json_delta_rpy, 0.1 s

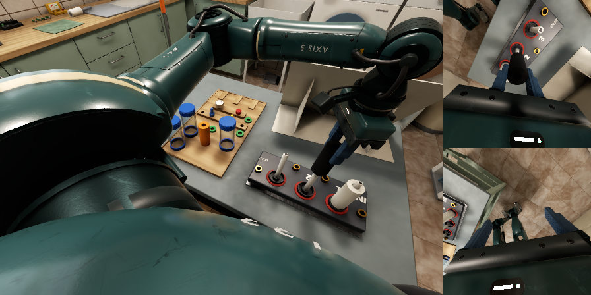R 327 -336 294, 1 -1 -100, -38 -92 1, 110. L 429 98 209, 0 1 -100, 73 69 0, 35. Base. Head 50 49. Camera 80 59 518, 42 50 -76, 76 -65 0

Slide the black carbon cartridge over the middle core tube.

{"left": {"position": {"x": 0.0, "y": 0.6, "z": -11.0}, "grip": 0.30}}
